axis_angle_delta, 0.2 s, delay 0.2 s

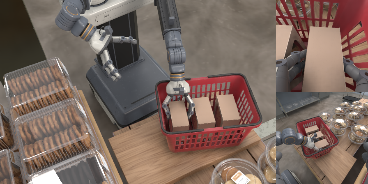R 574 -277 469, 60 53 -60, 66 -75 0, 126, tips 0 -92 134, 12 91 135, -12 91 135. L 697 -134 171, 53 -29 -80, -45 -89 3, 60, tips 0 42 146, 12 -35 147, -12 -35 147. Camera 1309 -607 1256, -58 28 -77, 51 86 -7

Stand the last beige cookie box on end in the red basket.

right position: 0.1 0.1 0.0; rotation: -0.28 0.66 -0.70 0.1; thumb: 0.0 0.0 0.0; index: 0.0 0.1 0.0; middle: 0.0 -0.1 0.0
left position: 0.0 0.0 0.0; rotation: -0.30 0.95 0.01 0.2; gripper: 6.2; thumb: 0.0 0.2 0.0; index: 0.0 -0.1 0.0; middle: 0.0 -0.1 0.0
